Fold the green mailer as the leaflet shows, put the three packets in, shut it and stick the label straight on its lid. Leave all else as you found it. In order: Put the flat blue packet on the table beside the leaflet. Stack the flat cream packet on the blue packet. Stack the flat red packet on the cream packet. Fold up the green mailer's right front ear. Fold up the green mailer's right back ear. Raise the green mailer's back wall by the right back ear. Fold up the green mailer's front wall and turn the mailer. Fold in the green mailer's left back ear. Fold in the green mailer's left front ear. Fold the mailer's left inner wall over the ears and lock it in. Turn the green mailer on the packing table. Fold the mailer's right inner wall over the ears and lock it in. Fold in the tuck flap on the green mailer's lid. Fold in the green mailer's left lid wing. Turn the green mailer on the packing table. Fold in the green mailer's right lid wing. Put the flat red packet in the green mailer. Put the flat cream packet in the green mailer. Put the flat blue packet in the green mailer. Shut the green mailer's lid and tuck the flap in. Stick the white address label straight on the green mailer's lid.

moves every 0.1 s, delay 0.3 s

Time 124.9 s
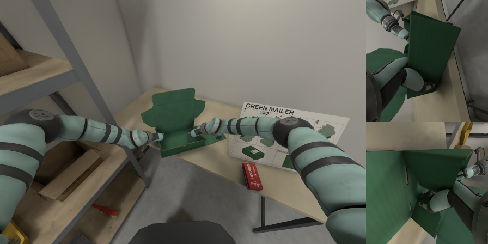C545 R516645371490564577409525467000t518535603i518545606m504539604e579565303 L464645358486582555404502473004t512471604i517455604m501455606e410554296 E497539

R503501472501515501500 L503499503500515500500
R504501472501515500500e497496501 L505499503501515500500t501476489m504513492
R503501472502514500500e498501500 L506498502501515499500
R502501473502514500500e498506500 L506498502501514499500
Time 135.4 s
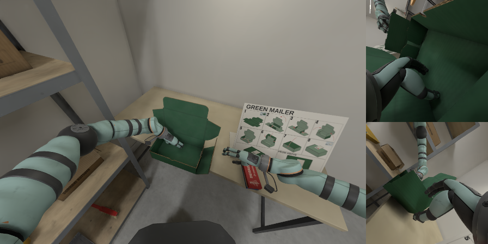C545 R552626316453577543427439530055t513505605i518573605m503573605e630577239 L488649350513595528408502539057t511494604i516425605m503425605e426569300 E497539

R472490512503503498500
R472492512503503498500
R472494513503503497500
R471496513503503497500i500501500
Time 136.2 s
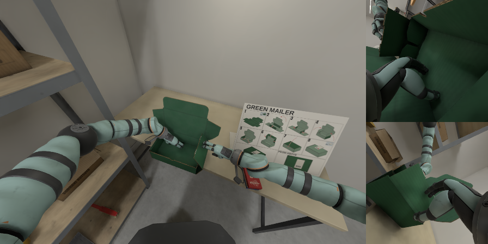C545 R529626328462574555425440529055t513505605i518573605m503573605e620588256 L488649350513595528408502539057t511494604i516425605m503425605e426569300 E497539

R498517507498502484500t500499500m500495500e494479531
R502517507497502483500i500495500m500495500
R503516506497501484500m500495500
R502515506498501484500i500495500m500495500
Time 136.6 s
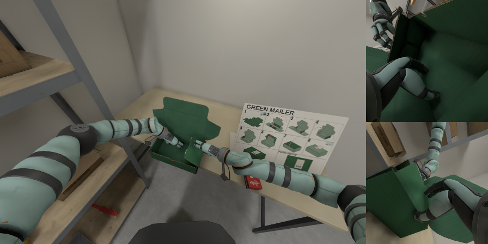C545 R521630332472576558420448530051t513507605i518570605m503570605e614590266 L489649349513595528408502539057t511494604i516425605m503425605e426569300 E497539

R502515506498501483500i500501500m500495500
R502514506497502483500i500501500m500495500
R503513505497502484500t500503500i500498500m500499500
R506512504497501484500t501507500i500494500m500498499
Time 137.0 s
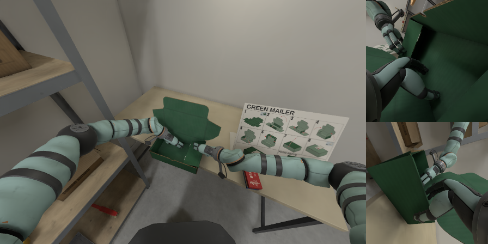C545 R523637335493582556411470533049t512505605i518568605m503564605e611581278 L489649349513595528408502539057t511494604i516425604m503425605e426569300 E497539

R506508502498501488500
R505504500t500507499i500494499m500496499
Rt500507499i500493499m500494499
Rt500508499i500492499m501493499
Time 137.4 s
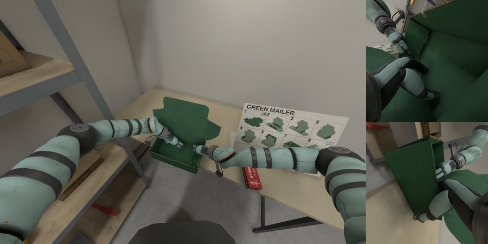C545 R525643337515583553407494536046t513507605i518567605m503563605e605577286 L489649349513595528408502539057t511494604i516425604m503425605e426569299 E497539

Rt500508499i500491499m501492499
Rt500507499i500491499
R502500500501500502500t500506499i500491498m500493499
R503499499502500505500t500505499i500491498
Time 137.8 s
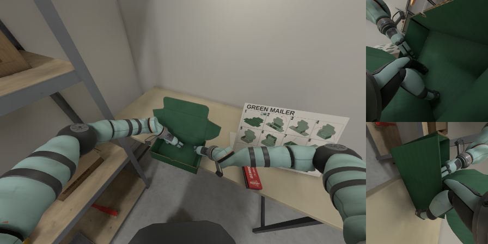C545 R526644337519583553407498536034t513515604i518563605m503561605e604576287 L489649349513595528408502539057t511494604i516425604m503425605e426569299 E497539

R504498499503500509500t500504499i499491498m500493498
R504497499504500513500t500504499i499490498
R504496499505500515500t501508498i499486497m500489497e513516478
R504496499506500515500t501508498i500486497m500488497e512519475
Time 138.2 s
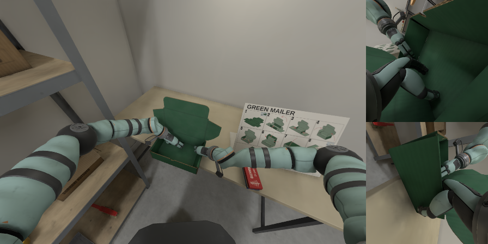C545 R526644337516583554407495536025t513523603i518561605m503559605e605578286 L489649349513595528408502539057t511494604i516424604m503425605e426569299 E497539

R503496499506500515500t501509498i500486497m500488497e509523472
R503496499506500514500t501511497
R503497499504500509500t501512497
R503497500502501504500t501514496i499488496m501489496
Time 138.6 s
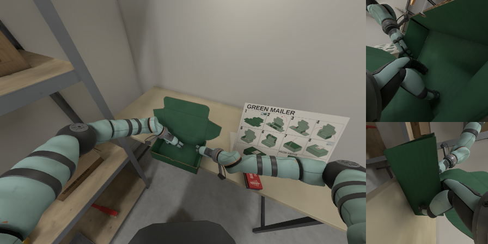C545 R526643337499580559410474535018t513526602i518557605m503556605e610584276 L489649349513595528408501539057t511494604i516423604m503425605e426569299 E497539

R502497500t501515495
Ri499487495m500487495
Rt502516494i499486495
Rt502517494i499485495
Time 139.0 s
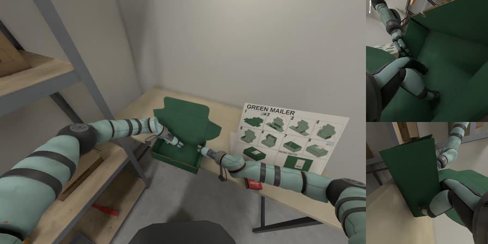C545 R527643337489577563415460533017t513525603i518555605m503556606e611591268 L489649349513595528408501539057t511493604i516423604m503425605e426569299 E497539

Rt502518493m501486494
Rt503519493i499484494
R501498500499500496500
R500499501497500491500t503521491i499483493m500485493
R500500501496500489500
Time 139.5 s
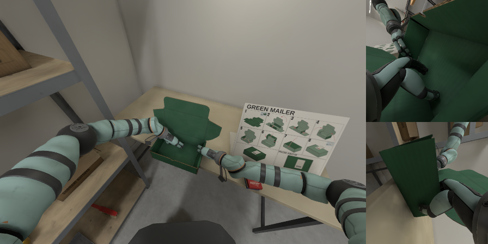C545 R527643336489576564415460534017t513526603i518555605m503556607e611592268 L489649349513595528408501539057t511493604i516423604m503425605e426569299 E497539

R500501500495500488500t503523490i499482493
R502500500498500496500
R503499500502500507500t503525489i498481492
R503499499504500513500
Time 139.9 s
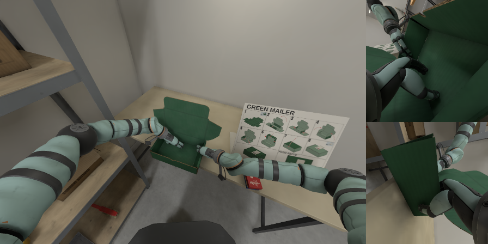C545 R526643337498579561411471535016t514526603i518554605m503555606e610586275 L489649349513595528408501539057t511493604i516423604m503425605e426569299 E497539

R503498499505500514500t502527487i498480492m501485494
R503498500504500509500
Rt504528486i501481492m502484493
hold
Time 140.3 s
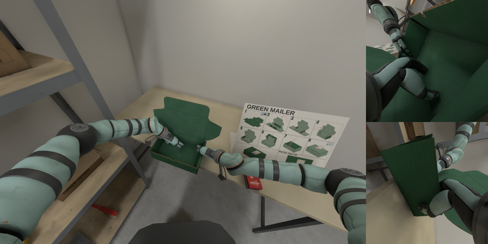C545 R526643337493578562412466534016t513526603i516554605m503555606e611588272 L489649349513595528408501539057t511493604i516423604m503425605e426569299 E497539

hold
hold
R499498500498500495500
R498499500496500489500
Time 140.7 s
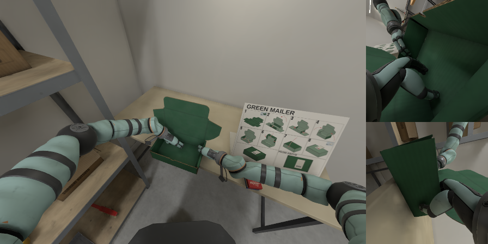C545 R527643337488576564415459533012t513528602i516551604m504553606e611593267 L489649349513595528408501539057t511493604i516423604m503425605e426569299 E497539

R498500501495501487500t504531484i500478491m499481492e494472531
R499500500495500488500
R500500500499500498500
R502500500503500508500
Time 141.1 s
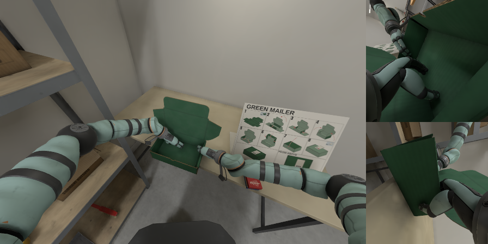C545 R526643337494578562412466534011t514528602i517551604m505552605e611588273 L489649349513595528408501539057t511494604i516424604m503425605e426569299 E497539

R503499499504500513500t504533482
R503499499504500513500
R501499500503501508500
R500498500502501503500t505533481i500483492m500483492
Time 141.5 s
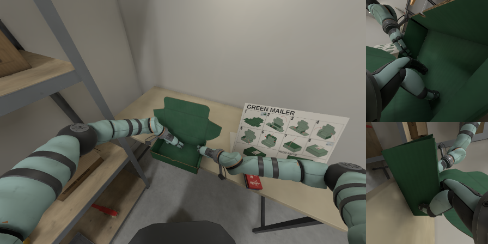C545 R527643337497579561411470534009t514527603i517548604m504549606e611585275 L489649349513595528408501539057t511493604i516423604m503425605e426569299 E497539

hold
hold
hold
hold
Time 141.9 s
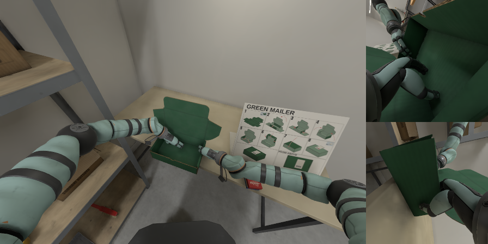C545 R527643337489576564415459534005t513529602i517545603m504547605e611592268 L489649349513595528408501539057t511494604i516423604m503425605e426569299 E497539

R499500500498499495500t504527487i500487494m499486492
R498502501496499487500t503521491i501492497m499488494
R497504501495499484500t502517494i501494498m499489495
R498506502494500484500t502514496i502495499m501491496
R498507502493500483500t502512496i501497499
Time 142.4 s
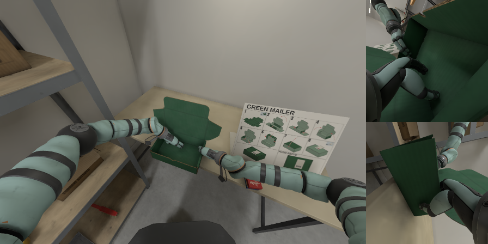C545 R527643337492577563414463534004t513529603i516545604m505547606e611589271 L489649349513595528408501539057t511494604i516423604m503425605e426569299 E497539

R498508502494500484500t503510497m501492496
R499507501496501490500t503509498i500497499
Rt504508498i500497499m500493497e494495507
hold
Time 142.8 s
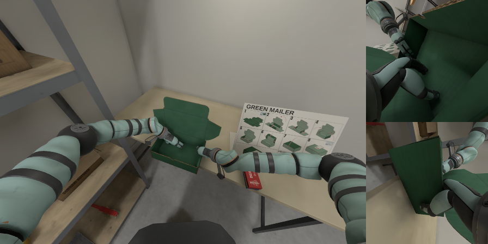C545 R527644337512581557407489536004t511529603i517546605m503547606e606579284 L489649350513595528408501539057t510494604i516424604m503425605e426569300 E497539

R500503501499500500500i500498499
hold
hold
Rt504513495i499496499
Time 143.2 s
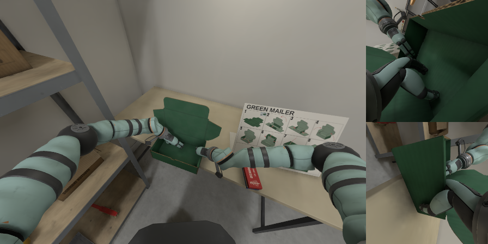C545 R527645337520582554407498536005t512529603i518546605m503546605e603576288 L489649350513595528408501539057t510493604i516423604m503425605e426569300 E497539

Rt505524489i499489496m501490495
Rt507532482i499483492m501486493
R500504500
R500507500t507532481i499482491m501485492
R500510500t507532482m498484492
R500513500t505530484i500479488
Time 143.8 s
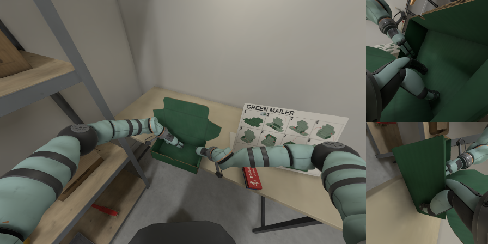C545 R527645337520582554407499536003t512530603i516546605m505546605e603576289 L489649350513595528408501539057t510493604i516423604m503425605e426569300 E497539

R500516501
R501516501
hold
hold
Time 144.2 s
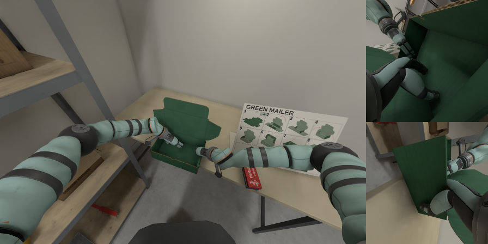C545 R526646338520582554407498537003t510529603i517544604m504545605e602576289 L489649350513595528408501539057t510494604i515423604m503425605e426570300 E497539

hold
Rt507529486i499482491m501487493
Rt506522491i499487494m501489495
Rt505517494i500490496m501491496
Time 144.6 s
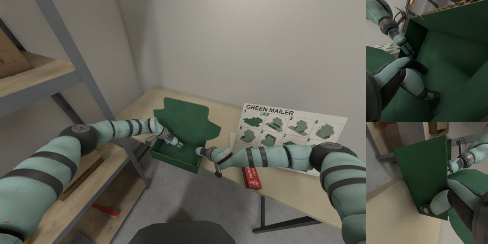C545 R526647338519582553407498537003t509529603i517544604m504544605e602577289 L489649350513595528408501539058t511494604i515423604m503425605e426570300 E497539

Rt505514496i499492497m501492497
Rt505512497i496495498m498493497
Rt505511497m499494497
Rt505510498i498496499m499495498
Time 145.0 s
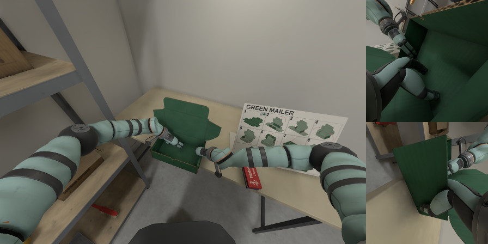C545 R526647338519583553407498537004t509528603i521544604m505544605e602577289 L489649350513595528408501539058t511495604i515423604m503425605e426570300 E497539

Rt504509498i499497499m500495498
Rt504508498i499498499m500496498
R503507501t504506499i500499499m501496499
R503502501t504505499
R503497501t503504500i500499500m500496499
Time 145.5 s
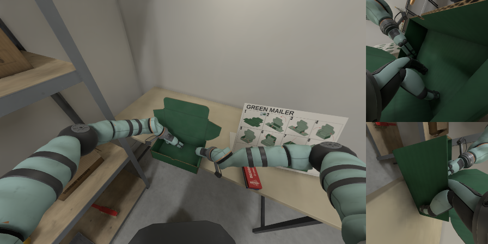C545 R526647337519583552407498537005t509526604i517544605m503544605e602576290 L489649350513595528408501539058t511494604i515423604m503425605e426569300 E497539

R502494501t502503500i500499500m500496498
R502494501t501502500
R501496500t500501499
Rt499501499i500499499
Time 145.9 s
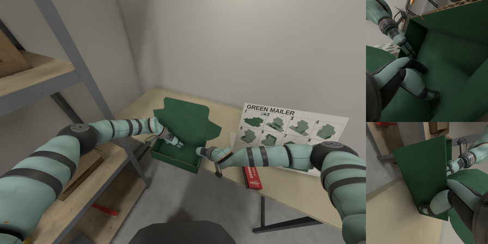C545 R527646337520583552407499537006t511527604i518546605m504545607e603576289 L489649349513595528408501539058t511494604i516423604m503425605e426569300 E497539

Ri500498499
hold
hold
R499499501 L497507500 B500499500
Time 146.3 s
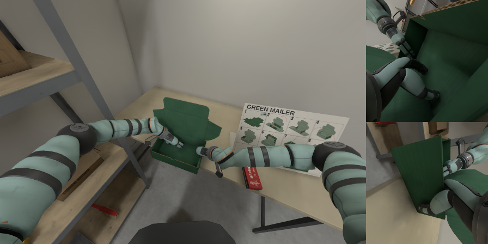C545 R527645337520582554407499536007t512527604i518547605m503546607e603575288 L489649349513595528408501539058t512494604i516423604m503425605e426569299 E497539

R497499502 L495507501 B498497500
R494499503 L492507503 B497494500
R492499504t500501500 L490507504 B495491500
R490499505i500499500 L488507505 B494490500
R490499505 L488507505 B494489500
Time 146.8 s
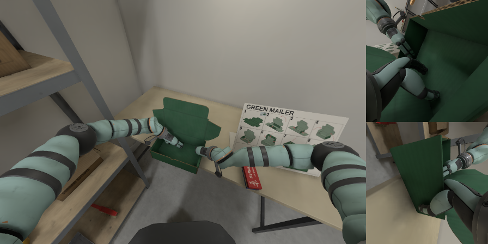C545 R526645337520582554407499536007t512526604i518546605m503546607e603575288 L488649350513595528408501539058t511494604i516422604m503425605e426569299 E497539

R490500504 L488507504 B495490500
R491500504t501501500m500495498 L490507504 B496491500
R494499503 L492507503 B497494500
R497499501 B498497500
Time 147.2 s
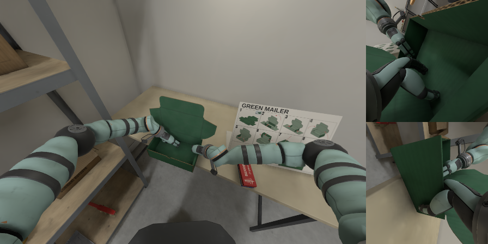C545 R521645340520582554407499536007t512527604i518547605m503546607e598577291 L483649352513595528408501539058t511494604i516423604m503425605e424569299 E497539

L497507500
hold
R500500500
hold
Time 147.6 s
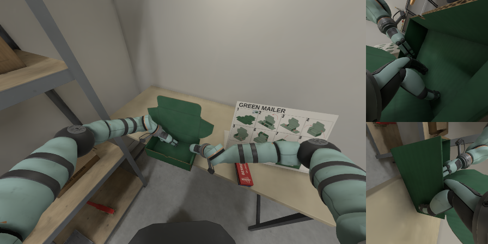C545 R519645341520582554407499536008t512527604i518547606m503547607e596577292 L481649353513595528408501539058t512495604i516423604m503425605e424570299 E497539

hold
R500503501498500494500t501503499i500498499 L499503500
R501507501496499489500t501508498i499495498m501493497 Li501502501
R502505500496500492500t501513496i499491496m501492496 L498492500t501502500
Rt501514495i499490496 L498477500t501504500i501501501m500499500
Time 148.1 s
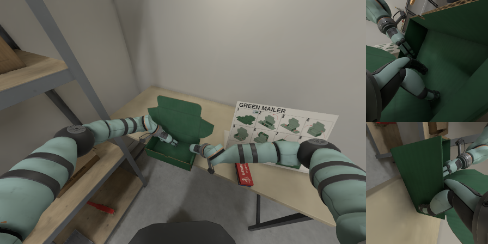C545 R519645341521582553407500536007t513527604i518547605m503546607e596577292 L481649353513595528408501539058t511494604i516423604m503425605e424570299 E497539

L500462500t500504500i501499500m500498500
R502501500500499500500i500492497 L501455498
R507502507500496500500 L500454498
R511502515500492500500 L499457498500500499500t500496500i500503500m500503500
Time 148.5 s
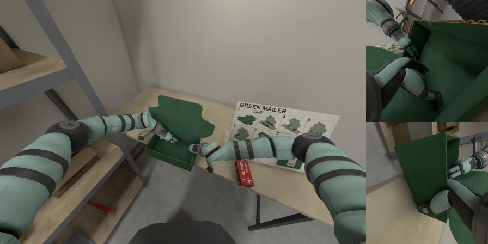C545 R519646340528582550407510536005t513528604i517545605m503545606e593574294 L481642353512595528408500539060t513497604i517424605m503424605e422566298 E497539

R510502520499489500500 L498467493498497495500i500502500m500501500
R508502522499488500500 L497478487497494491500t500490500i500506500m500503500
R503502523500487500500 L496485487497492488500t500498500i500501500m500501500
R498502523500486500500 L495487490496491487500t500493500i500505500m500503500
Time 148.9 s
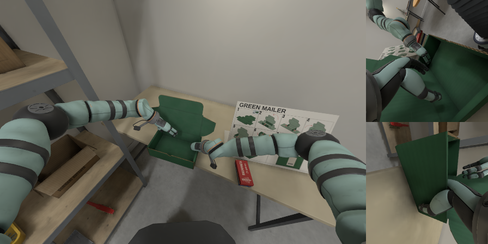C545 R522646345524581553404511527005t513528604i518545605m503544606e594572295 L480623352513595529407501538061t513497604i517424605m503424605e416551299 E497539

R494502522500486501500 L495487491496490486500t500502500i500501500
R492502522500485501500 L495487491496490485500
R491502521500485500500 L494487491496490486500i500499500
R491502522500485500500m501496498 L493488491496490486500
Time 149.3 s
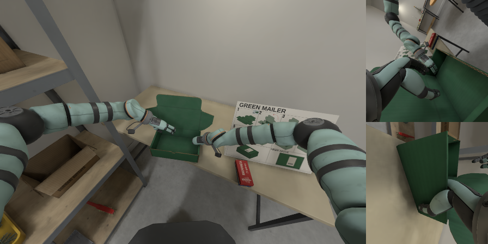C545 R522646355513582556401511508004t513527604i518545605m503544606e590564299 L479616347526593527405520525051t513491604i517428605m503426605e404550294 E497539

R492502521500486500500 L492488491496491485500
R494502520500486500500 L491488492497491485500
R498501519500486500500 L490489492497490486500
R502501518500487500500e480522500 L489489493496490486500
